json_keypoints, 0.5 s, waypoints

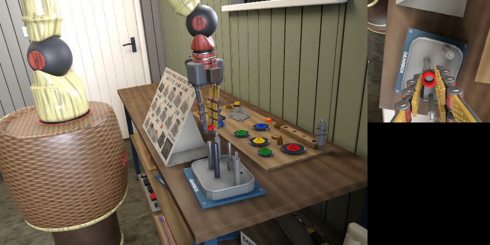R 495 -132 186, 0 0 -100, 87 50 0, 21. Base. Camera 428 -911 494, -1 93 -36, 99 -3 -10
{"arm": {"points": [494.8, -132.5, 305.9, 477.2, -142.7, 185.9, 512.8, -122.2, 186.0]}, "base": [0.0, 0.0, 0.000]}

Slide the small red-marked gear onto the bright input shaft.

{"arm": {"points": [491.1, -135.8, 287.7, 476.4, -144.4, 167.8, 503.9, -128.5, 167.5]}, "base": [0.1, 0.0, 0.000]}
